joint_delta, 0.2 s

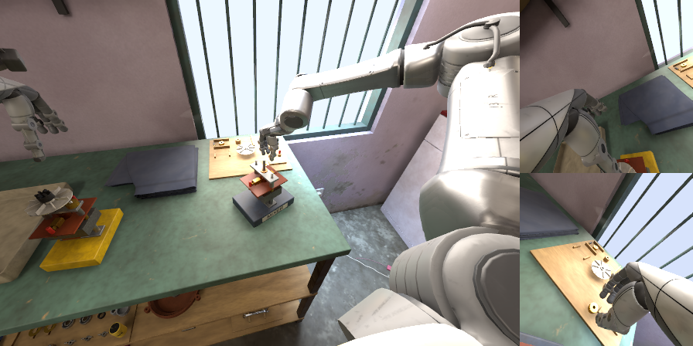R joints 101 81 -110 102 -105 41 -127, 638 -337 80, 1 -1 -100, 100 0 1, 26, tips 15 30 134, 26 72 135, 6 72 135, -11 43 71. L joints 77 57 -44 115 66 -99 66, 658 190 276, 0 0 -100, -100 0 0, 104, tips 9 10 133, 25 -112 135, 6 -113 135, -11 -113 131. Torso joints 628. Base. Head -27 41. Camera 131 -39 496, 67 -35 -65, -46 -89 0

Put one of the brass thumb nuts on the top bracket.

R460501500449583423336500t500500499r500500499
